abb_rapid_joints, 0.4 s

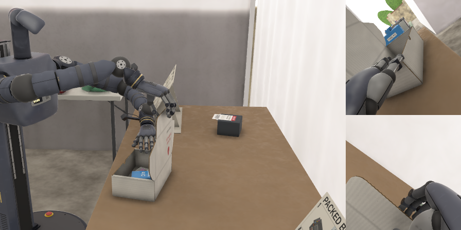R joints 104 23 -91 64 75 -55 31, 751 -99 1068, 23 4 -97, 93 27 24, 27, tips 15 26 124, 21 68 125, 4 68 126, -12 69 121, -27 70 109. L joints 61 43 -75 91 98 -31 -35, 585 70 806, 18 -33 -93, -42 83 -37, 30, tips 56 -104 74, 26 -143 97, 4 -154 101, -18 -148 94, -40 -121 88. Torso joints 601. Base. Camera 1279 -1286 1516, -36 87 -33, 92 39 1
T_ROB_R: MoveAbsJ [104.3,23.3,-91.3,64.1,74.6,-55.1,31.5], vmax, fine, tool0;
T_ROB_R: g_MoveTo 26.7;
T_ROB_R: Set_thumb [14.9,26.1,124.2];
T_ROB_R: Set_index [21.2,68.0,125.3];
T_ROB_R: Set_middle [4.3,67.6,125.6];
T_ROB_R: Set_ring [-12.3,68.6,121.1];
T_ROB_R: Set_little [-27.2,70.2,109.0];
T_ROB_L: MoveAbsJ [61.0,43.2,-75.0,91.1,98.2,-30.5,-35.1], vmax, fine, tool0;
T_ROB_L: g_MoveTo 29.9;
T_ROB_L: Set_thumb [55.7,-103.8,74.5];
T_ROB_L: Set_index [26.5,-143.5,96.5];
T_ROB_L: Set_middle [4.1,-154.0,101.3];
T_ROB_L: Set_ring [-17.7,-147.9,93.9];
T_ROB_L: Set_little [-39.5,-120.7,88.1];
Set_torso [600.5];
Set_base [0.0,0.0,0.0];

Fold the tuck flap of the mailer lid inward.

T_ROB_R: MoveAbsJ [104.3,23.1,-91.2,63.6,74.8,-55.2,31.1], vmax, fine, tool0;
T_ROB_R: g_MoveTo 17.1;
T_ROB_R: Set_thumb [14.9,30.1,124.2];
T_ROB_R: Set_index [21.3,63.5,125.3];
T_ROB_R: Set_middle [4.4,61.1,125.2];
T_ROB_R: Set_ring [-12.3,65.1,121.2];
T_ROB_R: Set_little [-27.2,65.7,109.0];
T_ROB_L: MoveAbsJ [61.5,42.7,-75.8,90.3,97.7,-31.8,-34.2], vmax, fine, tool0;
T_ROB_L: g_MoveTo 27.7;
T_ROB_L: Set_thumb [56.0,-104.2,74.7];
T_ROB_L: Set_index [27.5,-141.6,98.6];
T_ROB_L: Set_middle [5.1,-151.3,105.1];
T_ROB_L: Set_ring [-17.7,-136.8,105.9];
T_ROB_L: Set_little [-40.1,-123.0,85.3];
